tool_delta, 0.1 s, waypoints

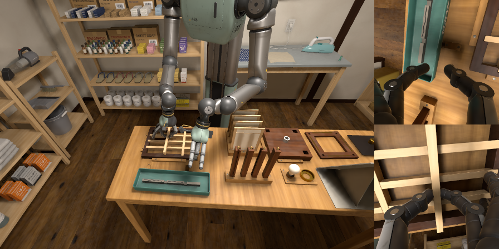R -142 747 703, -13 99 -10, -99 -12 8, 5, tips 0 -12 144, 23 77 145, 0 11 146, -23 78 145. L 4 670 507, -25 91 -33, -2 34 94, 22, tips 0 21 145, 23 -102 129, 0 -19 147, -23 -100 132. Base. Camera 794, -3 69 73, 100 4 0

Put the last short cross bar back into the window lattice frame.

R500500503499500500495t500523487i500500500m500464477r500500500 L499500500500500500501t500500500i500501501m500499500r500496496 B500500500
